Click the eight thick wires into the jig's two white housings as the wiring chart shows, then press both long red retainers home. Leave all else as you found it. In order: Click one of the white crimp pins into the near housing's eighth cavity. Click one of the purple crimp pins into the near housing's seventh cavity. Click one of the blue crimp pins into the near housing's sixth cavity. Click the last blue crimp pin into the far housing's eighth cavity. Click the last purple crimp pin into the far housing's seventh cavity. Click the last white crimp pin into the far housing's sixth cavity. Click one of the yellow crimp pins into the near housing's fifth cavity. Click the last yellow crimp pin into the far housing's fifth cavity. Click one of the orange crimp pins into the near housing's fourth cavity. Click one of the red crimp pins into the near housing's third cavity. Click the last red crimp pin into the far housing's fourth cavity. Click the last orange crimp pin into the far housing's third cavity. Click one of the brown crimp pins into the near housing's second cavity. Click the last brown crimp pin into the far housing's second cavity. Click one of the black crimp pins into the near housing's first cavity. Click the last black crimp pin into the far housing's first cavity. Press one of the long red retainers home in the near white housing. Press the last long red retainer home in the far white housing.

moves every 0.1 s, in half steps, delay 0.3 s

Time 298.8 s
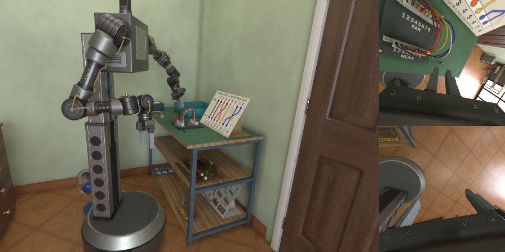C517 R455605500510598480552478418110e377559494 L494585637533586461534451420017e453505720

L508556451537596475500e563546442
L506558453536596477500
L507558459529586479503
L506562465523570485500
L502556477514544490500
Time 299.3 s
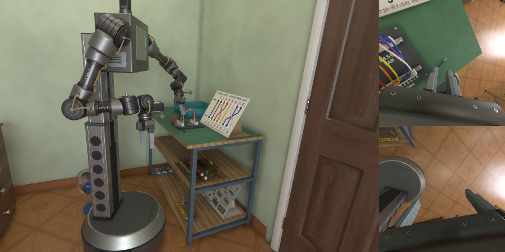C517 R455605500510598480552478418110e377559494 L497596624525591468452483414020e470518706

L502548487
L501530496501504498500
L500512500
hold
hold
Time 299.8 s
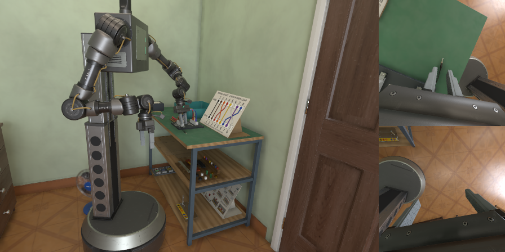C517 R455606500510598480552478418110e377559494 L498610617521594472419500441023e473525698

hold
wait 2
L500518493484492488491e439526523
L501536491469482475500e391544536
L501546498466480471500e390546527
L507540500473484473500
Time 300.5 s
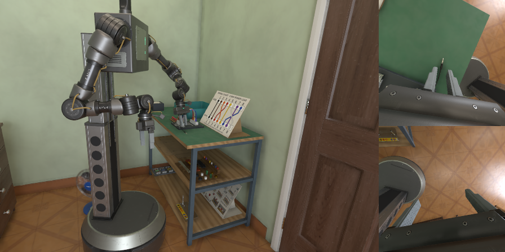C517 R455606500510598480552478418110e377559494 L499611617522593471419500441023e470527699

L511532498483490483500
L512522494
L510514493
L505510493498500499486
L501506498
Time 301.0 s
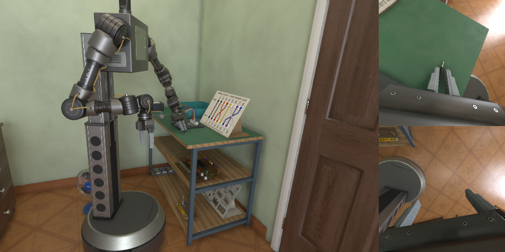C517 R455605500510598480552478418110e377559494 L499621616542579455427500431014e453536701

L500502500
L500502497500500500500
hold
hold
L500502500
